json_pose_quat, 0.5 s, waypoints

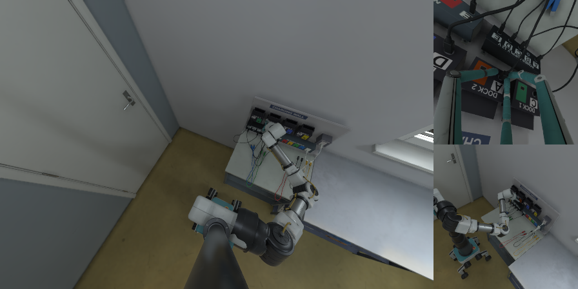R 748 -78 974, 60 15 -78, -14 99 9, 16, tips 0 -26 195, 6 6 200, -5 7 200. Base. Camera 37 21 1942, 38 18 -91, 41 -91 0
{"arm": {"position": [0.748, -0.078, 0.974], "rotation": [0.322, -0.053, 0.943, 0.063], "gripper": 0.016, "thumb": [0.000, -0.026, 0.195], "index": [0.006, 0.006, 0.200], "middle": [-0.005, 0.007, 0.200]}, "base": [0.000, 0.000, 0.000]}

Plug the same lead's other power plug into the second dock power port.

{"arm": {"position": [0.749, -0.081, 0.974], "rotation": [0.322, -0.052, 0.943, 0.061], "gripper": 0.011, "thumb": [0.000, -0.016, 0.195], "index": [0.004, -0.007, 0.197], "middle": [-0.007, -0.009, 0.198]}}
